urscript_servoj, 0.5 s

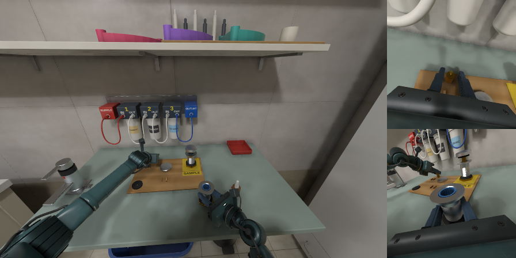R joints -12 -2 -3 115 -130 37 -51, 476 -99 41, 84 51 -18, 52 -86 -1, 40. L joints 53 18 -50 61 -161 45 34, 732 157 44, 80 -7 -59, -11 -99 -2, 32. Torso joints 403. Base. Camera 120 -10 521, 89 -10 -45, -11 -99 0
servoj([-0.2114, -0.0265, -0.0609, 2.0083, -2.2765, 0.6431, -0.8859]) # right
rq_move(162) # right
servoj([0.9243, 0.3059, -0.8785, 1.0635, -2.8152, 0.7873, 0.5966]) # left
rq_move(180) # left
set_torso([0.403])
set_base([0.000, 0.000, 0.0000])

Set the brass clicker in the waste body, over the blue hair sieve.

servoj([-0.2139, -0.0244, -0.0595, 2.0063, -2.2726, 0.6426, -0.8862]) # right
rq_move(185) # right
servoj([0.9220, 0.3083, -0.8784, 1.0703, -2.8169, 0.7903, 0.5987]) # left
rq_move(255) # left
